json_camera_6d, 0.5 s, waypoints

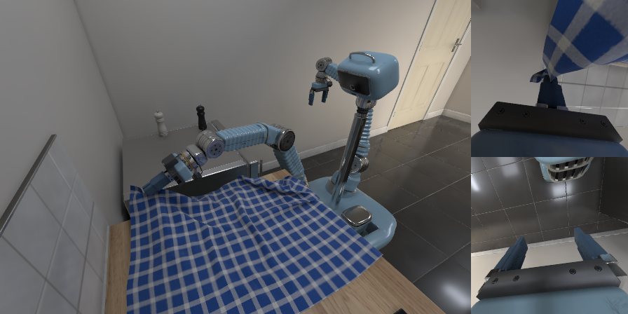R 521 -351 1358, 4 83 55, -91 26 -33, 94. L -250 94 619, -77 60 -23, 54 41 -73, 2. Camera 1405, -4 -83 -55
{"right": {"position": [0.521, -0.351, 1.358], "rotation": [0.412, 0.488, -0.770, -0.910, 0.255, -0.326], "gripper": 0.094}, "left": {"position": [-0.250, 0.094, 0.619], "rotation": [0.350, 0.684, 0.640, 0.540, 0.410, -0.735], "gripper": 0.002}}

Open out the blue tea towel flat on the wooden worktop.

{"right": {"position": [0.521, -0.351, 1.358], "rotation": [0.412, 0.488, -0.769, -0.910, 0.255, -0.326], "gripper": 0.094}, "left": {"position": [-0.265, 0.116, 0.666], "rotation": [0.499, 0.558, 0.663, 0.499, 0.441, -0.746], "gripper": 0.001}}
